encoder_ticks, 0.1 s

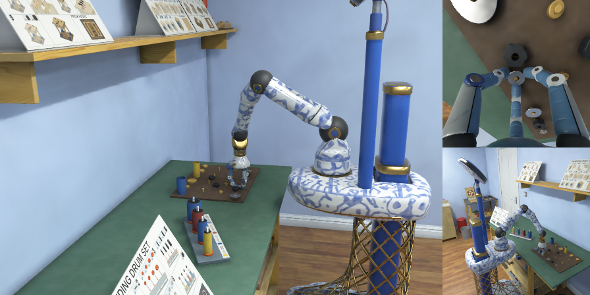R joints -6 51 -32 109 48 34 -6, 472 -146 25, 0 0 -100, 62 -79 0, 27, tips 0 -22 148, 19 11 148, -18 10 147. Torso joints 532. Base. Camera 43 1728 772, 26 -93 -28, -97 -26 -3
1979,2629,1680,3289,2591,2438,1980,27,0,-22,148,19,11,148,-18,10,147,532,0,0,2048

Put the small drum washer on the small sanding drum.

1977,2627,1678,3291,2590,2440,1981,11,0,-15,145,11,6,144,-9,5,144,532,0,0,2048
